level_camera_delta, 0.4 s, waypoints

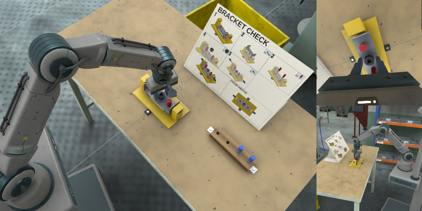R 28 950 552, 0 100 0, -89 0 -46, 40. Base. Camera 1013, 1 88 47, 100 -2 0

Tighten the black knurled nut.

R500500500499394499500 B500500500
